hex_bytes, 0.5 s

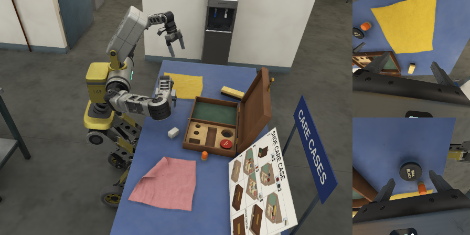R -28 986 1225, 2 96 29, -99 -1 11, 91. L 37 808 1537, 33 92 -20, 53 0 85, 110. Base. Camera 1037, 2 66 75, 100 -3 0

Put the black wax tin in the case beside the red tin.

8478018C78008008002CC800800800800800800000800800800
